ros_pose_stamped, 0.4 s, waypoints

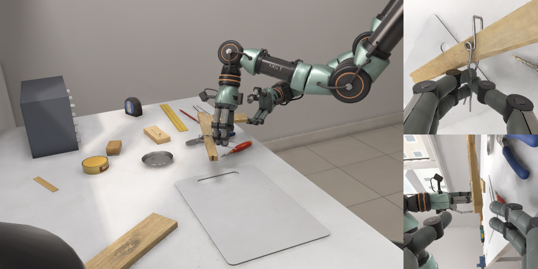R 544 81 843, 21 98 1, -1 2 -100, 46, tips 0 -32 146, 12 31 147, -12 31 147. L 544 330 841, -1 44 -90, -4 -90 -44, 0, tips 0 5 144, 12 -1 144, -12 -4 146. Camera 149 1296 1302, 39 -83 -39, -91 -41 -6
right_pose: {position: {x: 0.5438, y: 0.0812, z: 0.8431}, orientation: {x: -0.698, y: 0.078, z: -0.071, w: 0.708}}
right_gripper: {position: 0.0464}
right_thumb: {thumb_x: 0.0000, thumb_y: -0.0324, thumb_z: 0.1457}
right_index: {index_x: 0.0115, index_y: 0.0312, index_z: 0.1466}
right_middle: {middle_x: -0.0115, middle_y: 0.0309, middle_z: 0.1471}
left_pose: {position: {x: 0.5441, y: 0.3299, z: 0.8413}, orientation: {x: -0.975, y: 0.017, z: 0.009, w: 0.224}}
left_gripper: {position: 0.0000}
left_thumb: {thumb_x: 0.0000, thumb_y: 0.0051, thumb_z: 0.1444}
left_index: {index_x: 0.0115, index_y: -0.0012, index_z: 0.1445}
left_middle: {middle_x: -0.0115, middle_y: -0.0040, middle_z: 0.1456}

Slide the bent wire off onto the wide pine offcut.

right_pose: {position: {x: 0.5464, y: 0.0819, z: 0.8437}, orientation: {x: -0.698, y: 0.082, z: -0.074, w: 0.708}}
right_thumb: {thumb_x: 0.0000, thumb_y: -0.0323, thumb_z: 0.1458}
right_index: {index_x: 0.0115, index_y: 0.0313, index_z: 0.1466}
right_middle: {middle_x: -0.0115, middle_y: 0.0319, middle_z: 0.1473}
left_pose: {position: {x: 0.5460, y: 0.3275, z: 0.8456}, orientation: {x: -0.975, y: 0.024, z: 0.004, w: 0.221}}
left_thumb: {thumb_x: 0.0000, thumb_y: -0.0111, thumb_z: 0.1360}
left_index: {index_x: 0.0115, index_y: 0.0158, index_z: 0.1335}
left_middle: {middle_x: -0.0115, middle_y: 0.0072, middle_z: 0.1405}
